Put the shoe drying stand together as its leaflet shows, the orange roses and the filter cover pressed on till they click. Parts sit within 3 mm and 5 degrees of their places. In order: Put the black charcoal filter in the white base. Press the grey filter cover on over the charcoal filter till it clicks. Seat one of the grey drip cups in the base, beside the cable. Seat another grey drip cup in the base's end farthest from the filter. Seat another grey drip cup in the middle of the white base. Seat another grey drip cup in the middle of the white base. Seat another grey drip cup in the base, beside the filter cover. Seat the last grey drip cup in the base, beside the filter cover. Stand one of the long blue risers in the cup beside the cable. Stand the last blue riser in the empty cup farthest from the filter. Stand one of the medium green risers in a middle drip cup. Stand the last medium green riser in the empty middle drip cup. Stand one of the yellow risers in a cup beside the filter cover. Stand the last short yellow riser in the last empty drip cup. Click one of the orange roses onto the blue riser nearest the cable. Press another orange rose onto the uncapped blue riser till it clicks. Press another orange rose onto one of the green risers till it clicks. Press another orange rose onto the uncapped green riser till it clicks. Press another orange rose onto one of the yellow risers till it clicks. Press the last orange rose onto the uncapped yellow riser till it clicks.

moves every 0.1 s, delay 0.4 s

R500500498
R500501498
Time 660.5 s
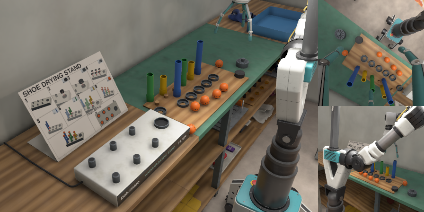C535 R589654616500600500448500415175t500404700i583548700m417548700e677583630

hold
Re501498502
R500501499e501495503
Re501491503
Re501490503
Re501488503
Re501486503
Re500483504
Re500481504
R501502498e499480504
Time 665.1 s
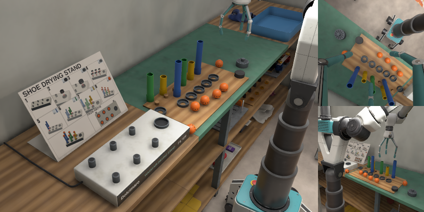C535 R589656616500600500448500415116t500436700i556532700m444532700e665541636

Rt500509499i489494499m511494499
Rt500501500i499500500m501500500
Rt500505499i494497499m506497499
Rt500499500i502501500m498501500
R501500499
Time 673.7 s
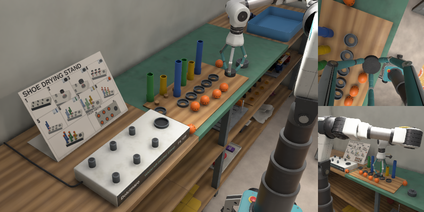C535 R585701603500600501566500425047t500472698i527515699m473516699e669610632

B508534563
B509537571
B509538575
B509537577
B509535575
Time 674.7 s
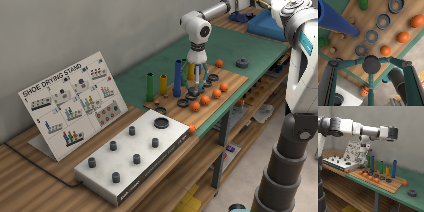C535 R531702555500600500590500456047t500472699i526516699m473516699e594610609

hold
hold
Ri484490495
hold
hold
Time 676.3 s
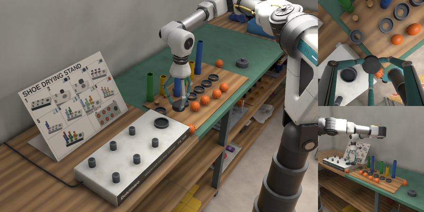C535 R518701534500600500595500469047t500472699i526515699m473516699e576610598

R462508458500501499500
R465512461
R475517472
R486520483500501501500
R495517492
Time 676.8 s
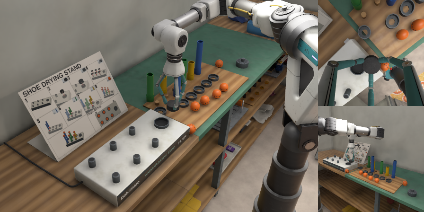C535 R508697525501600499595499468047t500472699i526515699m473516699e561616592

hold
hold
hold
hold
hold
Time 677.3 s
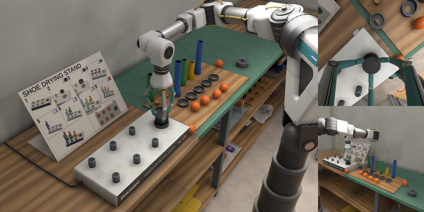C535 R499704516501600499594499467047t500472699i526515699m473516699e552621586

R502501500499500501500
R502502500
R502505500
R502506500
R501508499
R501508499
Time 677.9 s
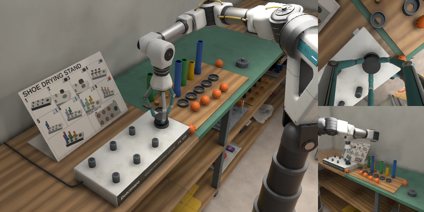C535 R499704516500600499594499466047t500472699i526515699m473516699e553621586

R501508499
R501508499
R501507499
R501507499
R501507499
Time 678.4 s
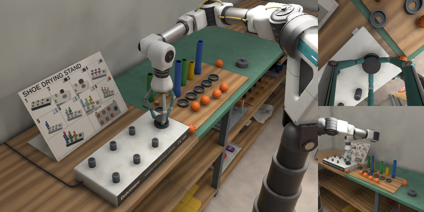C535 R499707516500600498594499467047t500472699i526515699m473516699e553622586

R501508499
R501500499
hold
hold
hold
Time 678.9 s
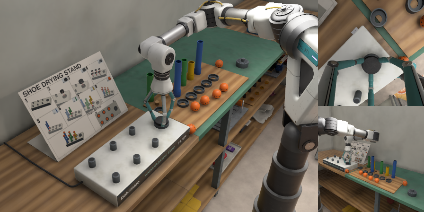C535 R499709516500600498594500467047t500472699i526515699m473516699e553623586

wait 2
Ri484492496m517490495
Rt500506499i492496499m508495498
Rt500499500i501500500m500500501
Ri501500500m499500500
Rt500498500i501501500m499501500
Rt500498500i501501500m498501500
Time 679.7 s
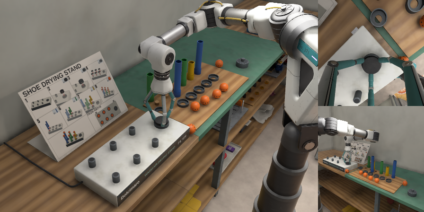C535 R499709516500600498594499467047t500472699i527515699m473516699e553623586

Rt500497500i503501500m497501500
Rt500491500i508504500m493504500
Rt500491500i506504500m495503500
hold
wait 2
R501488499t500503501i498498501m503498500
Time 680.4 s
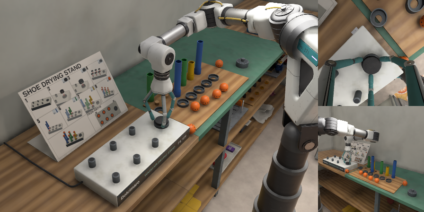C535 R499709516500600498594499467066t500461699i534519699m466520700e553623586

R502474500t500509501i493496501m508495500
R505461505t500502500i498498500m503498500
R511458512t500507498i490495498m510495498
R522467525t500505500i497498500m503498500
R531479539t500504500i496498500
R539491550t500501500i498498500m503498500
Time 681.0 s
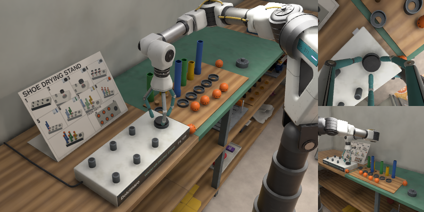C535 R499702516500600498594500466056t500466700i530517700m471517700e554621587

R542498554i499500500m500501500
R543501555t500501500m500501500
R543502555
R544502555
R544503556501501500500
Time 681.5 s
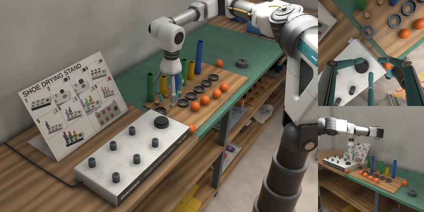C535 R511693532500600498594500467045t500470699i525514699m476514699e572611597

R544503556e568463504
R543502556e566465499
R543502555e564467495
R543502555e560468491
R544503556e557470488
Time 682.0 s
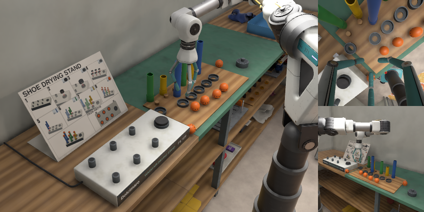C535 R529694554500600499594500466046t500470699i525515699m475515699e600596603

R544503556e553474486
R543503556e549478485
R543502556e544482484
R543503556500501500500e540486484
R543503556e536492485
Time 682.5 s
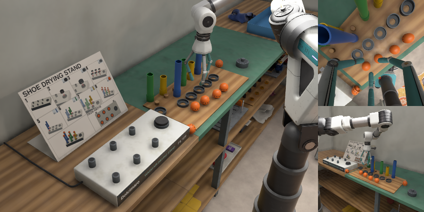C535 R547695577500600499594500466046t500470699i525515699m475515699e624583599

R543503556e533495486
R543502556e530499487
R543502556e525503489
R543503555e524506490
R542503555501501500500e518509493
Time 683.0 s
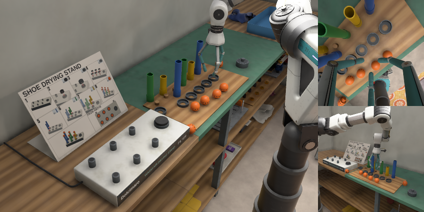C535 R565696600500600498594500465046t500470699i525515699m475515699e641577592

R542503555e515511495
R542503556e512513497
R542502556e510517499
R542503556e507520501
R542503555e503521503
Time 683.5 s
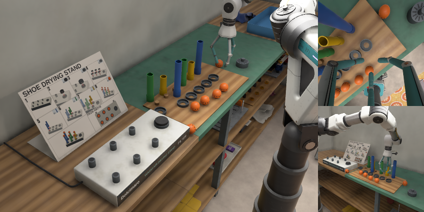C535 R583697623499600499593500464046t500470699i525515699m475515699e651579587

R542503555e499522505
R542502555e495522507
R542503555e491527510
R540505554502501499500
R536515548
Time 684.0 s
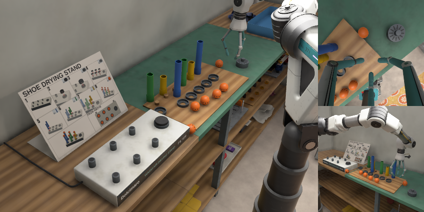C535 R601698646499600499593500464046t500470699i525515699m475515699e655585586

R528525539
R518532525
R509532513
R503522504
hold
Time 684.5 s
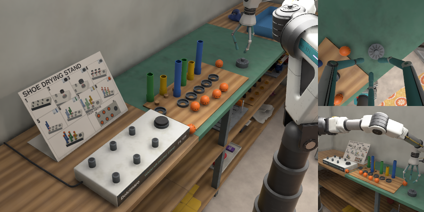C535 R618702668499600499593500463046t500470699i525515699m475515699e652596590

hold
R499501497
hold
hold
hold
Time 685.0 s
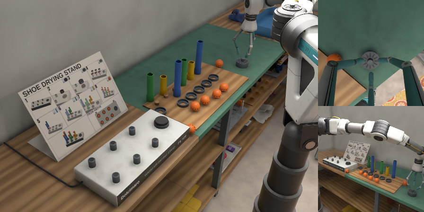C535 R620711671500600500593500463046t500470699i525515699m475515699e649603592

hold
R498500497
R497500497
hold
hold
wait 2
